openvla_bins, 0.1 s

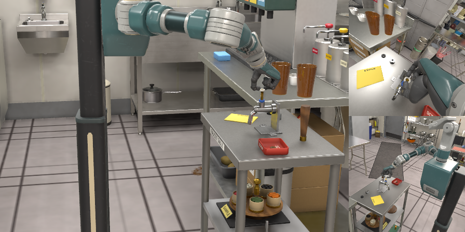R 309 -88 1989, -13 83 54, 92 -9 37, 6, tips 18 32 106, 18 61 108, 6 44 63, -10 42 57, -22 42 51. Base. Camera 652, 1 -96 -30

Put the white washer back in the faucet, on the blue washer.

128 130 128 128 128 128 0 128 128 128 128 128 128 128 128 128 128 128 128 128 128 128 128 128 128
